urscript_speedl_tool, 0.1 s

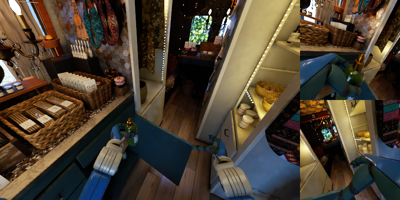R 261 504 347, -42 53 74, 87 0 49, 96, tips 15 -12 123, 21 106 124, 4 106 125. L -101 471 398, 56 50 65, 76 0 -65, 52, tips 14 -10 124, 21 -76 125, 4 -77 125. Base. Head 6 36. Camera 1472, 0 58 81, 100 0 0

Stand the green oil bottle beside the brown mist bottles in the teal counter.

speedl(in_tool([0.000, 0.000, 0.000, 0.00, 0.00, 0.00]), a=5) # right
rq_move(0) # right
set_thumb([0.000, 0.000, 0.000]) # right
set_index([0.000, 0.000, 0.000]) # right
set_middle([0.000, 0.000, 0.000]) # right
speedl(in_tool([0.000, 0.000, 0.000, 0.00, 0.00, 0.00]), a=5) # left
rq_move(157) # left
set_thumb([0.000, 0.000, 0.000]) # left
set_index([0.000, 0.000, 0.000]) # left
set_middle([0.000, 0.000, 0.000]) # left
set_base([0.071, -0.020, 0.01])
set_head([0.00, 0.00])
